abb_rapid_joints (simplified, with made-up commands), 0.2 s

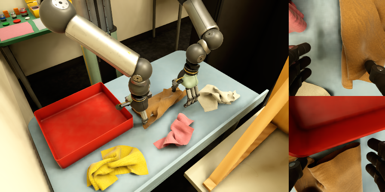R joints 62 16 -102 55 -66 5 -43, 481 -122 35, -27 13 -95, -95 12 29, 95, tips 0 -57 145, 23 55 147, 0 55 147, -23 55 147. L joints 44 10 -48 49 -76 -45 105, 543 87 54, -7 -9 -99, -100 0 7, 86, tips 0 54 145, 23 -49 146, 0 -49 146, -23 -49 146. Torso joints 915. Base. Camera 974 -440 714, -58 41 -70, 60 80 -2
T_ROB_R: MoveAbsJ [62.0,16.1,-101.7,54.6,-66.3,4.6,-43.2], v10, fine, tool0;
T_ROB_R: g_MoveTo 94.7;
T_ROB_R: Set_thumb [0.0,-57.2,145.2];
T_ROB_R: Set_index [23.0,55.4,146.9];
T_ROB_R: Set_middle [0.0,55.2,146.6];
T_ROB_R: Set_ring [-23.0,55.2,146.7];
T_ROB_L: MoveAbsJ [43.5,9.8,-47.9,48.8,-75.8,-45.2,105.4], v10, fine, tool0;
T_ROB_L: g_MoveTo 85.6;
T_ROB_L: Set_thumb [0.0,53.9,145.0];
T_ROB_L: Set_index [23.0,-48.5,146.3];
T_ROB_L: Set_middle [0.0,-49.4,146.4];
T_ROB_L: Set_ring [-23.0,-49.4,146.4];
Set_torso [915.3];
Set_base [0.0,0.0,0.0];

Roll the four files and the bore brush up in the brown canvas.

T_ROB_R: MoveAbsJ [61.7,15.2,-102.1,52.5,-66.8,5.9,-43.8], v50, fine, tool0;
T_ROB_R: g_MoveTo 96.5;
T_ROB_R: Set_thumb [0.0,-58.6,144.9];
T_ROB_R: Set_index [23.0,55.0,146.8];
T_ROB_R: Set_middle [0.0,54.8,146.5];
T_ROB_R: Set_ring [-23.0,54.8,146.7];
T_ROB_L: MoveAbsJ [43.7,9.3,-48.1,48.2,-76.3,-45.6,105.9], v20, fine, tool0;
T_ROB_L: g_MoveTo 77.0;
T_ROB_L: Set_thumb [0.0,48.9,145.0];
T_ROB_L: Set_index [23.0,-43.5,146.3];
T_ROB_L: Set_middle [0.0,-44.4,146.4];
T_ROB_L: Set_ring [-23.0,-44.4,146.4];
Set_base [0.0,0.1,0.0];
